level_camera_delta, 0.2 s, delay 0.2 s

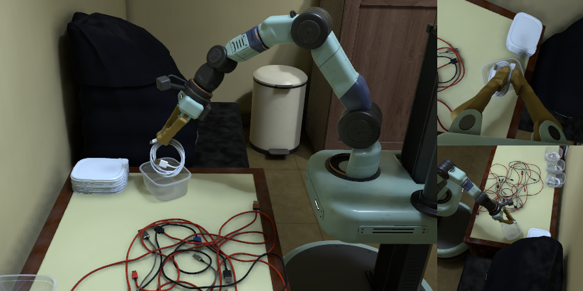R -113 489 981, -57 82 -7, -11 0 99, 3. Camera 627, 1 46 89, 100 -3 0

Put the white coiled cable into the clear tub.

R503549499500500500498
